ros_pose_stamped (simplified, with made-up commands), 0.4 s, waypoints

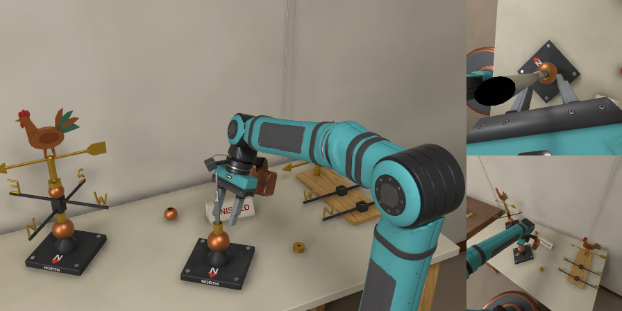R 523 -19 153, -2 38 -93, 100 5 0, 48. Camera -389 770 992, 65 -59 -48, -67 -74 -1
pose: {position: {x: 0.5231, y: -0.0188, z: 0.1530}, orientation: {x: -0.678, y: -0.709, z: -0.133, w: 0.139}}
gripper: {position: 0.0476}

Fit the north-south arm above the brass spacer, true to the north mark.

pose: {position: {x: 0.4876, y: -0.1646, z: 0.1683}, orientation: {x: -0.712, y: -0.682, z: -0.122, w: 0.115}}
gripper: {position: 0.0506}
